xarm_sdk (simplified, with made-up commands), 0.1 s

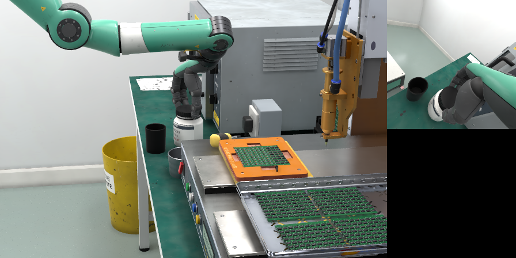R 681 83 111, 0 0 -100, -34 94 0, 63, tips 22 16 153, 30 99 154, 6 99 154. Camera 446 -1619 702, 14 92 -36, 99 -14 0
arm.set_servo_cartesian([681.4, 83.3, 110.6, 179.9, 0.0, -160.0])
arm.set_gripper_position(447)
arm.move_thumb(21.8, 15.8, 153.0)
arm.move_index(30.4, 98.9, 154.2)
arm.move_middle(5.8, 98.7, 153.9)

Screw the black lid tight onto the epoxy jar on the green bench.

arm.set_servo_cartesian([680.7, 83.7, 98.1, 180.1, -0.1, -160.1])
arm.set_gripper_position(335)
arm.move_thumb(23.8, 52.8, 145.0)
arm.move_index(29.4, 75.9, 150.2)
arm.move_middle(5.8, 86.7, 151.9)
